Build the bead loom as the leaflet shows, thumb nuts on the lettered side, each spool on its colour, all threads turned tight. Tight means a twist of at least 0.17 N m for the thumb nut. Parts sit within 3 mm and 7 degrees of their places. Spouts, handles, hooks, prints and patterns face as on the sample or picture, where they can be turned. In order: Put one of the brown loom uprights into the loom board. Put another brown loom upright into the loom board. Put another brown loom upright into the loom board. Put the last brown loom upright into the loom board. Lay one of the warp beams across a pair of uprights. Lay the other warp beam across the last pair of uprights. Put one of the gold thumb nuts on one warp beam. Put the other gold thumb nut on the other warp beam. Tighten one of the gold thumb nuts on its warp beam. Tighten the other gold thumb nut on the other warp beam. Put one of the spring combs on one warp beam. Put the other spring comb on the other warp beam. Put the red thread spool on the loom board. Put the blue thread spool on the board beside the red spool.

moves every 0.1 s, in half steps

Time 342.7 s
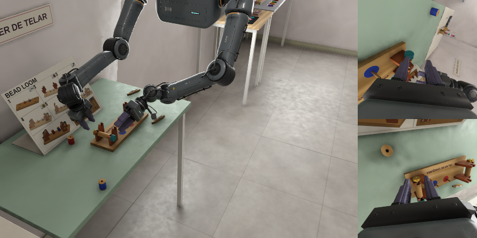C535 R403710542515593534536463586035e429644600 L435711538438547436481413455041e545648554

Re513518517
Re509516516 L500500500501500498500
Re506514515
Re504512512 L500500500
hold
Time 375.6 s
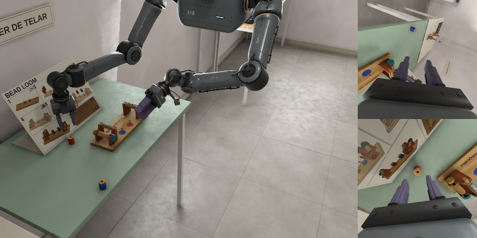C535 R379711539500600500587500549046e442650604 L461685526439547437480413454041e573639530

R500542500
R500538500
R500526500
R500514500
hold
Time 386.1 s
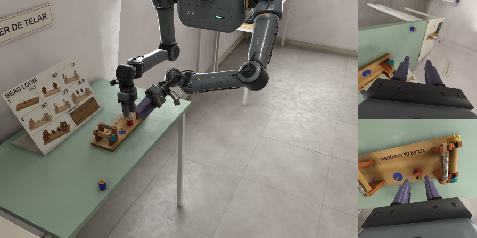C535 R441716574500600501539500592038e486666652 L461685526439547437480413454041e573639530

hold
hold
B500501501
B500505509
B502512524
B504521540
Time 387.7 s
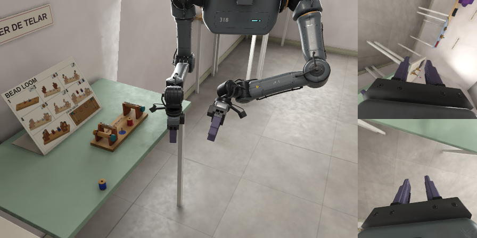C535 R497716528499600501501499600038e507666617 L534685491468547418499413450041e635639539

B508511525
B513519542
B516525555
B518530563
B519531567
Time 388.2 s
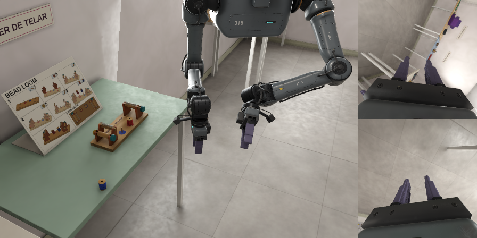C535 R527716509499600500481499598038e518666601 L570685480484547413509413451041e657639544

B519530565
B517528560
B514523550
B510516536
B506509520
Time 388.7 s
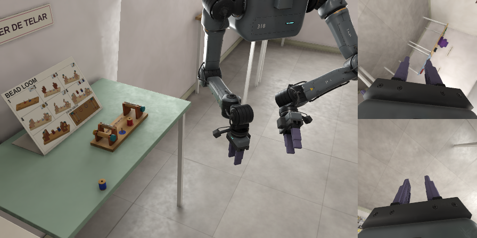C535 R561716496499600500463499593038e536666583 L608685476501547412518413454041e683639557

hold
hold
hold
hold
hold
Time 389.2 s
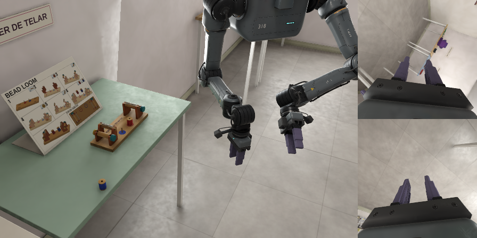C535 R561716496499600500463499593038e537666582 L608685476501547412518413454041e684639558

hold
R480498497500510500508
R458498492500520500500
R434496488500532500500
R418494486500542500500
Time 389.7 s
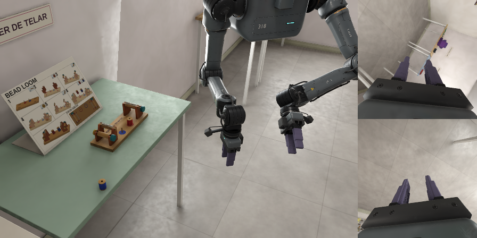C535 R550715493499600501481499598046e538666583 L609685476501547412518413454041e685639558

R408494485500546500500
R405494482499548502500
R403494481499548502500
R400494482500548500500
R402496483500548500500
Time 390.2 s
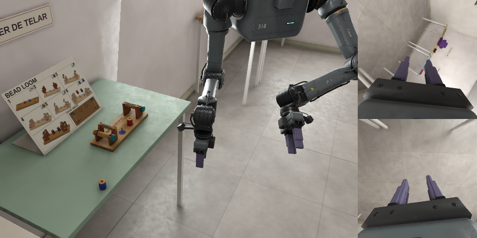C535 R523714489500600501527499596046e540667578 L609685476501547412518413454041e685639558

R404494484499548502500
R402494483499548502500
R400494482499550502500
R403494481499550502500
R402494483500548500500
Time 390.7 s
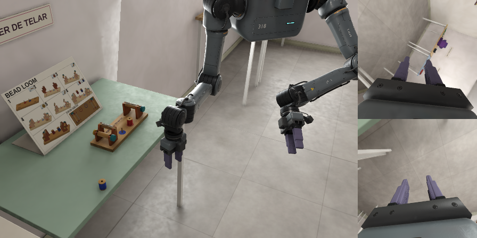C535 R496712484500600500568500573046e535667566 L609685476501547412518413454041e685639558

R402494483500548500500
R402494483499548502500
R402494483499548502500
R402494483500548500500
R403492481500548500500
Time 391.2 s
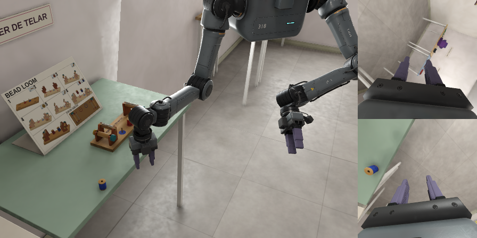C535 R469711479501600500594499534046e523664552 L609685476501547412518413454041e685639558

R403492481499548502500
R402494483499548502500
R404494484499548502500
R404494484499548502500
R404498484500548500500
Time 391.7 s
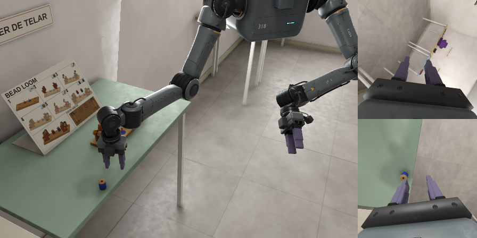C535 R444709474500600500600500493046e508655537 L609685476501547412518413454041e685639558

R416518486500540500500
R434538488499532502500
R466548495499518502500
R490544499
R500526500
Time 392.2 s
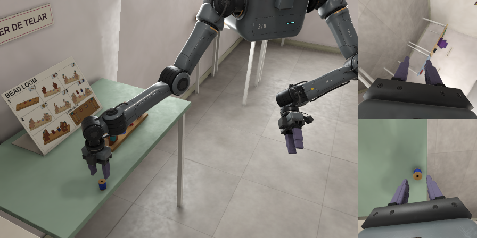C535 R430719472500600500595500469046e498644527 L609685476501547412518413454041e685639558

R503508499
R501500498
hold
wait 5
R497502501
hold
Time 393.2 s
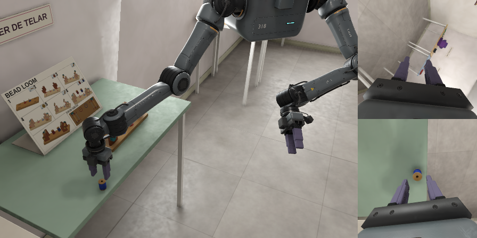C535 R430719472500600500595500469046e498644527 L609685476501547412518413454041e685639558

hold
hold
R500514500
R500530500500498500500
R499542502
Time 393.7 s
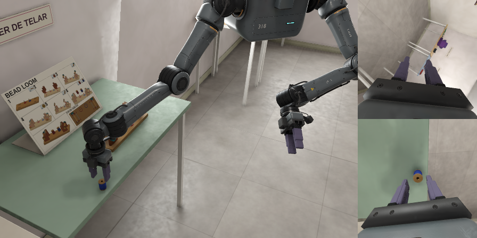C535 R430723472500600500595500470046e497643526 L609685476501547412518413454041e685639558

R499548502502498501500
R499542502
R500530500e480472485
R500516500e489480490
hold
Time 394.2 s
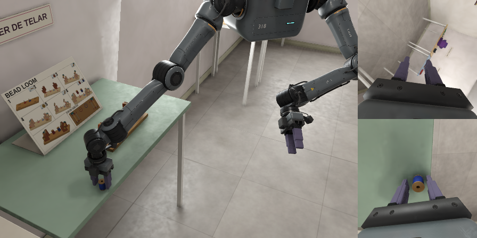C535 R430732472500600501596500471046e492636522 L609685476501547412518413454041e685639558

hold
R500500500500500500460
R500500500500500500460
R500498500500500500460
hold
hold
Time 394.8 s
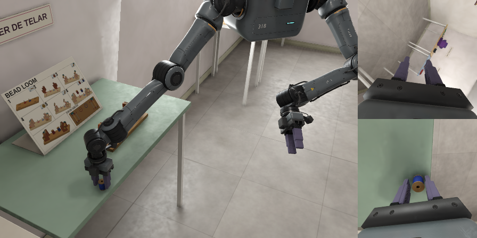C535 R430732472500600500596500471032e492637523 L609685476501547412518413454041e684639558

R500500500500500500468
hold
hold
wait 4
R500482500
R499460502
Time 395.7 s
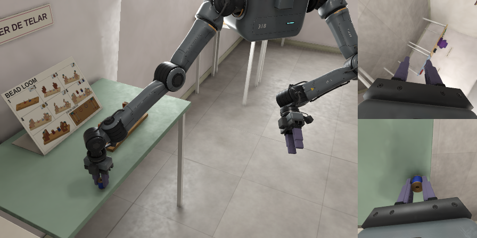C535 R430729472500600500596500471026e494638523 L608685476501547412518413454041e684639558

R502440520500496500500
R503426539501490498500
R506428561501486498500
R505434576500482500500
R505444589501480498500
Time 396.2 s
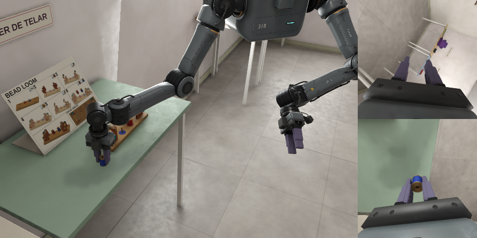C535 R431710487499600499598500483026e503653538 L609685476501547412518413454041e684639558

R506452593503478499500
R505460597503478499500
R506470599501478498500
R506476599501478498500e516520563
R506482599502478501500
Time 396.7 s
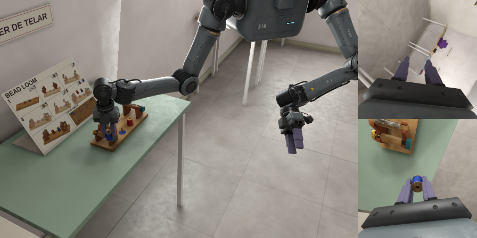C535 R432701513500600500600500503026e508661556 L609685476501547412518413454041e685639558

R504486599502476501500
R507492602503476499500
R507500602501476498500
R504508603500476500500
R506522599502478501500
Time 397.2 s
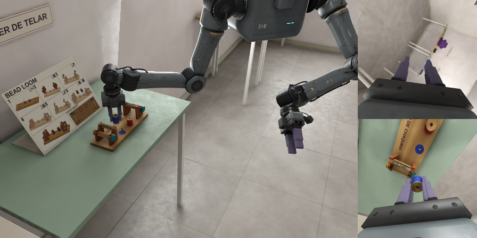C535 R434700539500600500597500524026e516665568 L609685476501547412518413454041e685639558

R506536593502480501500
R505554576500482500500
R503564554500488500500
R501558528502494501500
R501546511
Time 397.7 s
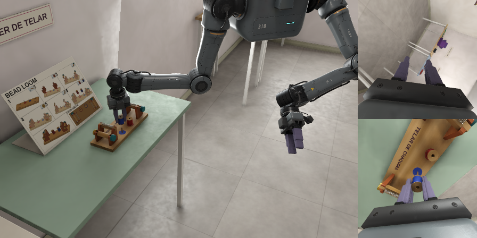C535 R435715557500600501593499538026e524666570 L609685476501547412518413454041e685639558

R499526502
hold
hold
hold
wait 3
R501508498498500499500
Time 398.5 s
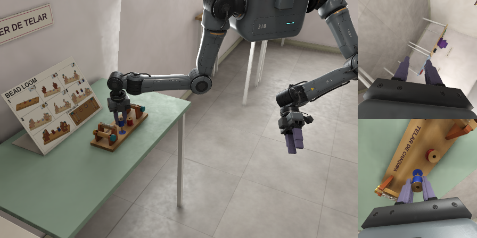C535 R435718557500600501593500538026e524666569 L609685476501547412518413454041e685639558

R503516499
R502514501
R500510500
R498506499
R499504497
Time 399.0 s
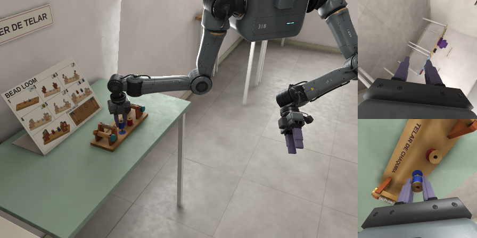C535 R435721557500600501593499537026e524666568 L608685476501547412518413454041e685639558

R500504500
R502506501
R502506501
R500506500
R500506500
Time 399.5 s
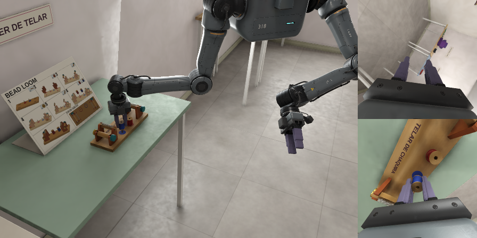C535 R435722558500600500593500538026e524666568 L609685476501547412518413454041e685639558

R501504498
R501502498
hold
hold
R501508498
R501516498
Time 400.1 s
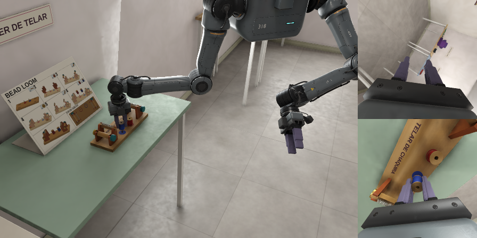C535 R435723558500600501593499537026e524666568 L608685476501547412518413454041e685639558

R501518498
R500518500
R500518500
R500516500500500500512
R500508500
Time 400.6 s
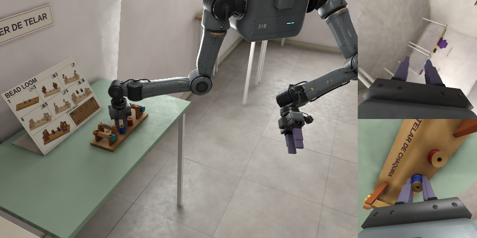C535 R435728557500600501593499538026e524666567 L609685476501547412518413454041e685639558

hold
R500502500
hold
hold
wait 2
R500480500
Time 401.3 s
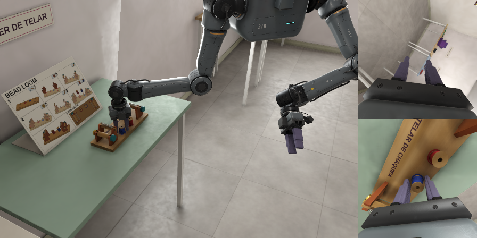C535 R435728557500600501593499538038e524666567 L609685476501547412518413454041e685639558

R500460500499500502540
R496440501499500502540
R490426503501498503540
R470418507503496510540
R452416509507494517540
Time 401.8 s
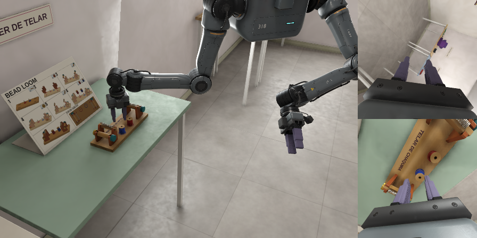C535 R432711558496600501592503539038e523666570 L609685476501547412518413454041e685639558

R444414508508492520540
R445412506508492520540
R449408501507490522533e462488529
R454406497507488522500
R461410491505488521500
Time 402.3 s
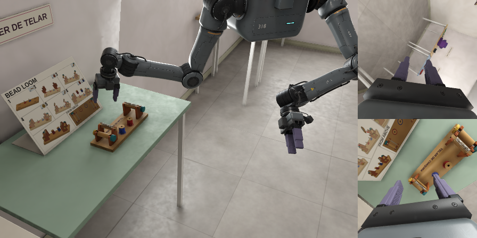C535 R417686559476597507586518548079e513663577 L609685476501547412518413454041e685639558

R467416486506488519500
R475434487506490515500
R482454492502494511500
R491476495502496507500
hold
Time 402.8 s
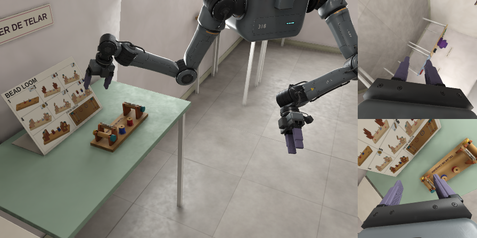C535 R411670556463593508579527555079e507661579 L608685476501547412518413454041e685639558

R500500500500500500500
hold
hold
hold
hold
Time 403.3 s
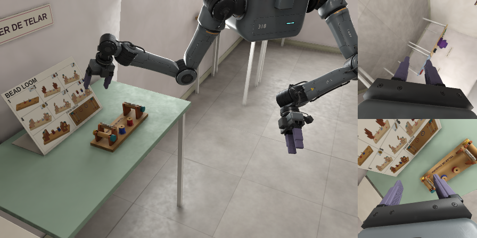C535 R411670556463592509579527555079e507661579 L609685476501547412518413454041e685639558

hold
hold
hold
hold
hold
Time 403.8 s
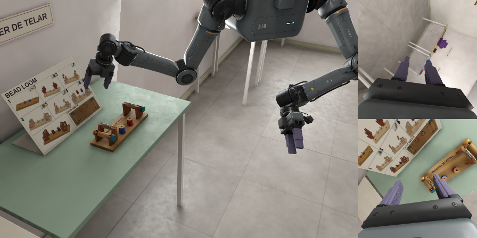C535 R411670556463592509579527555079e507661579 L609685476501547412518413454041e685639558

done
